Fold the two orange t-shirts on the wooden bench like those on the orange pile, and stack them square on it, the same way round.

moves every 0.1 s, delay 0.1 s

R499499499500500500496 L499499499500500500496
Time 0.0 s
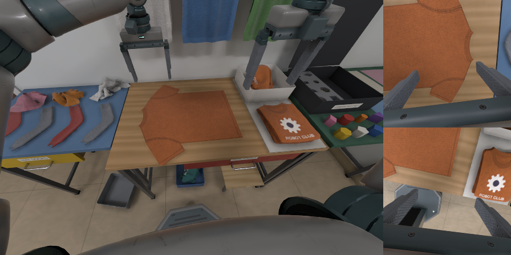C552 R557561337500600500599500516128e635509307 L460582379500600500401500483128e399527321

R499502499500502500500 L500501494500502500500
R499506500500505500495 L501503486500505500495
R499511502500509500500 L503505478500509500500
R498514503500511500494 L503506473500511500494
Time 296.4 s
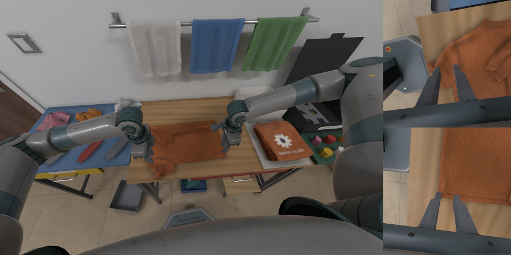C552 R543657337500600499489501599028e620554334 L454648319500600500491500600029e373593297

hold
R497499509 L500500509500502500500
R495499519501500500497 L500500519500505500500
R492499530 L501501529500508500500
R491499536 L501502534500510500497
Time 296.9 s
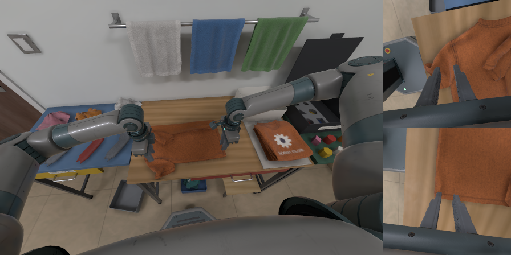C552 R542657343500600500489500599025e618554335 L454648324500600499496501600029e374592299

R490499540 L501503537501512500500
R489499543e480496512 L501503539501513500500
R489499544 L501504541501514500500
R488499545501500499496 L501504542501514500496
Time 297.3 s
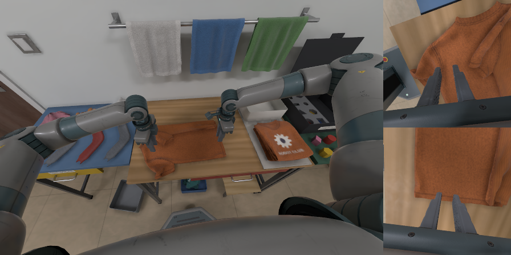C552 R538658359500600500489500599025e612553338 L454650340500600499513501599022e377590303

R488500544 L501506542501515499500
R489500544501500500497 L501507541501516499497
R489500542 L501508539501517500500
R490500539e478502510 L501508537501517500500
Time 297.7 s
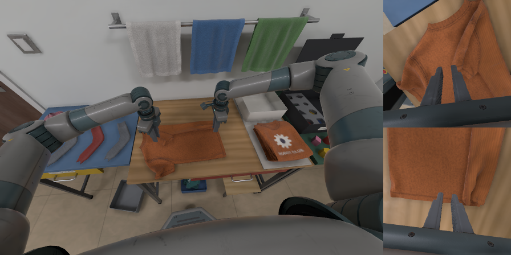C552 R534658373500600500489500599018e605554342 L455652352501600499530501596019e383588307

R491501534 L501509533501518500500
R492501530501499500496 L501510529501518500496
R493500525 L500510524501518500500
R495501520 L500510519501517500500
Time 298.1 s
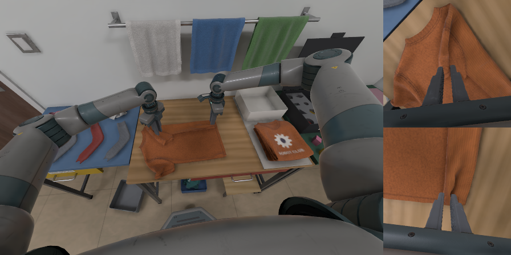C552 R531658384500600500488500599014e598554345 L455655363500600499549501587015e388587311

R497501515 L500511514501516500500e509498505
R497502510 L500511509501514500500
R498504506 L499511506501509500500
R499507503 L499512503501504500497
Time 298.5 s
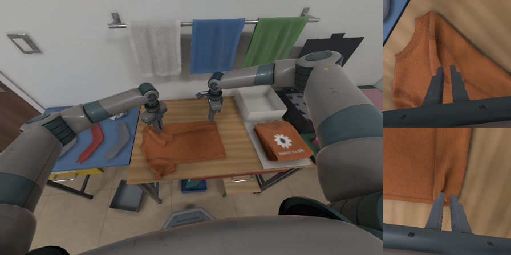C552 R530660388500600500488500599014e595556346 L455660367500600499564500577015e390587313

R500510502 L499513502500501500497
R499512501 L500513501
R499514501 L500512501
R500513500 L500511500
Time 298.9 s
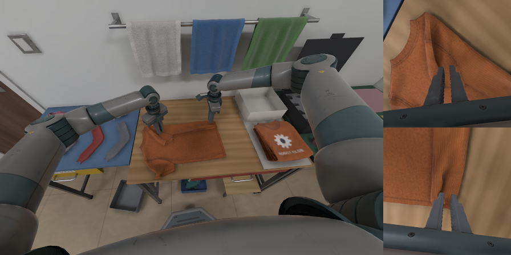C552 R530665389500600500488500599014e594559346 L455665368500600499564501577012e391589312

R500512500 L499510500501500500500
R500510499 L499508499
L500505499
hold
